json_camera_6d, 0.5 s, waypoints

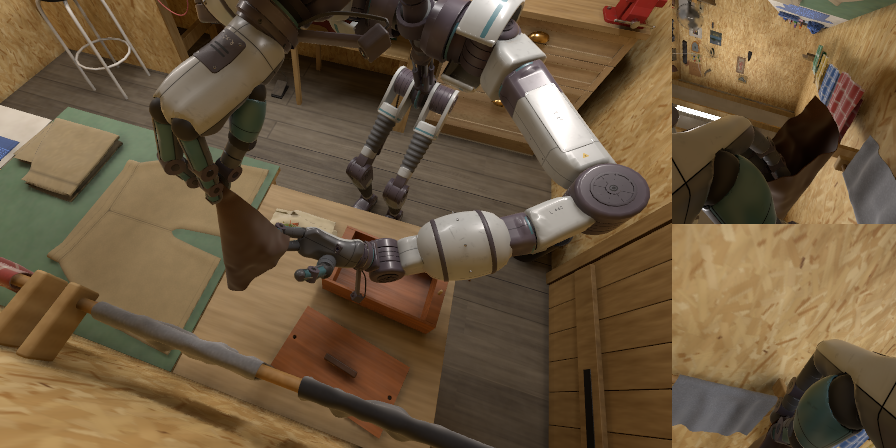R -144 -48 372, -27 66 71, -67 40 -62, 0, tips 22 50 153, 31 64 155, 5 58 153. L -86 67 566, -44 15 -88, 77 57 -29, 50, tips 21 -23 153, 30 -93 154, 6 -93 154. Camera 1690, 2 -48 -88
{"right": {"position": [-0.144, -0.048, 0.372], "rotation": [0.689, 0.643, -0.336, -0.674, 0.396, -0.624], "gripper": 0.000, "thumb": [0.022, 0.050, 0.153], "index": [0.031, 0.064, 0.155], "middle": [0.005, 0.058, 0.153]}, "left": {"position": [-0.086, 0.067, 0.566], "rotation": [-0.465, 0.806, 0.366, 0.766, 0.574, -0.289], "gripper": 0.050, "thumb": [0.021, -0.023, 0.153], "index": [0.030, -0.093, 0.154], "middle": [0.006, -0.093, 0.154]}}

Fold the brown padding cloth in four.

{"right": {"position": [-0.144, -0.048, 0.372], "rotation": [0.688, 0.643, -0.336, -0.674, 0.396, -0.624], "gripper": 0.001, "thumb": [0.026, 0.086, 0.136], "index": [0.028, 0.037, 0.142], "middle": [0.007, 0.050, 0.149]}, "left": {"position": [-0.086, 0.067, 0.566], "rotation": [-0.465, 0.806, 0.366, 0.766, 0.574, -0.289], "gripper": 0.050, "thumb": [0.022, -0.022, 0.153], "index": [0.030, -0.093, 0.154], "middle": [0.006, -0.093, 0.154]}}
